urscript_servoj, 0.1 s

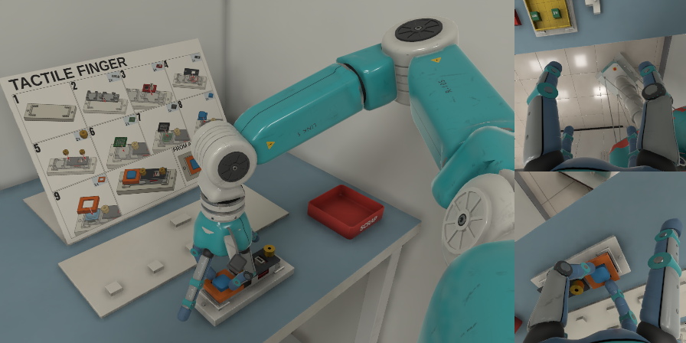R joints 19 100 -35 122 -91 69 -125, 312 -466 44, 0 0 -100, 93 -37 1, 25, tips 0 -19 122, 94 0 110, 0 19 122, -96 0 108. L joints 106 18 -66 74 -77 100 -9, 414 -48 261, 0 0 -100, 0 -100 0, 126, tips 0 73 123, 73 0 123, 0 -73 123, -73 0 123. Torso joints 472. Camera 208 36 536, 10 -85 -51, -99 -14 4
servoj([0.3251, 1.7534, -0.6137, 2.1378, -1.5828, 1.2045, -2.1807]) # right
rq_move(205) # right
set_thumb([0.000, -0.019, 0.122]) # right
set_index([0.094, 0.000, 0.110]) # right
set_middle([0.000, 0.019, 0.122]) # right
set_ring([-0.096, 0.000, 0.108]) # right
servoj([1.8563, 0.3142, -1.1503, 1.2998, -1.3457, 1.7473, -0.1635]) # left
rq_move(0) # left
set_thumb([0.000, 0.073, 0.123]) # left
set_index([0.073, 0.000, 0.123]) # left
set_middle([0.000, -0.073, 0.123]) # left
set_ring([-0.073, 0.000, 0.123]) # left
set_torso([0.472])

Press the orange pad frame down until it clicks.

servoj([0.3173, 1.7335, -0.6266, 2.1293, -1.6048, 1.1956, -2.1784]) # right
rq_move(242) # right
set_thumb([0.000, -0.012, 0.119]) # right
set_index([0.090, 0.000, 0.114]) # right
set_middle([0.000, 0.008, 0.118]) # right
set_ring([-0.091, 0.000, 0.112]) # right
servoj([1.8590, 0.3083, -1.1510, 1.2866, -1.3458, 1.7493, -0.1700]) # left
